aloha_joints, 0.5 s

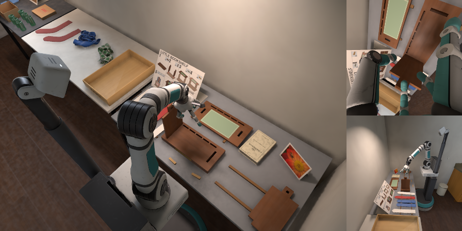R joints -23 4 126 0 31 -124, 503 191 339, 30 13 -94, -81 55 -18, 65, tips 0 -41 147, 111 -36 131, 24 33 147, -24 32 147, -112 -36 130. Torso joints 746. Base. Camera -87 -373 1365, 40 46 -79, 67 -74 -9
[-0.404, 0.064, 2.193, 0.000, 0.549, -2.167, 0.41, 0.000, -0.041, 0.147, 0.111, -0.036, 0.131, 0.024, 0.033, 0.147, -0.024, 0.032, 0.147, -0.112, -0.036, 0.130, 0.746, 0.000, 0.000, 0.000]

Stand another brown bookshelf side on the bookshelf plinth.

[-0.116, -0.005, 2.495, -0.034, 0.003, -2.134, 0.41, 0.000, -0.042, 0.147, 0.114, -0.037, 0.128, 0.024, 0.033, 0.147, -0.024, 0.033, 0.147, -0.113, -0.037, 0.130, 0.746, 0.000, 0.000, 0.000]
